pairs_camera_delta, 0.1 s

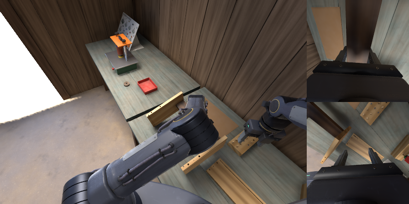R 400 164 598, 0 65 76, 98 16 -14, 66. L 247 115 834, 25 51 82, -83 55 -9, 60. Base. Head 12 49. Camera 841, 0 -65 -76

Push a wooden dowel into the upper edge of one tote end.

R: position x=+0 y=+0 z=+0 | L: position x=+13 y=+9 z=+20 rotation rx=-2.6 ry=-4.2 rz=+3.6 grip=-10 | base forward=+0 left=+0 turn_left=+0.0
